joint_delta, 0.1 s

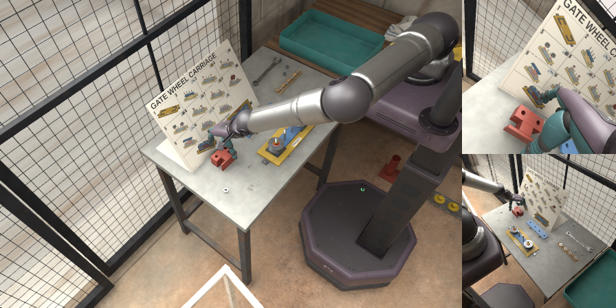R joints -82 86 -47 83 61 11 22, 482 380 879, 0 0 -100, 100 -2 0, 96, tips 15 -11 124, 23 104 125, 6 105 125, -10 41 66, -22 39 60. Torso joints 886. Base. Camera -75 898 1883, 42 -42 -81, -76 -65 -6

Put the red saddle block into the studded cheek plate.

R508540506467506497522480t500514501i500487501m500488500r500500500l500500500 B500500500
